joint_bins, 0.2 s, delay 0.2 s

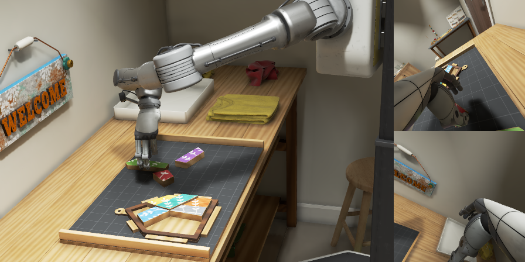R joints 110 37 -68 89 -103 92 -105, 587 61 500, 0 0 -100, 100 0 0, 104, tips 9 -10 133, 25 112 135, 7 113 135, -11 113 131. L joints 56 62 -71 87 -117 105 -28, 535 420 83, -1 0 -100, 42 -91 0, 53, tips 13 -16 134, 26 -85 135, 7 -86 136, -11 -43 71. Torso joints 794. Camera -434 1804 890, 46 -80 -40, -88 -47 -6

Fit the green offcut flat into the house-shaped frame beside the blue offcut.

128 128 128 128 128 128 128 255 128 128 128 128 128 128 128 128 128 128 128 128 131 116 124 121 121 124 121 132 128 128 128 128 128 128 128 128 128 128 128 128 128
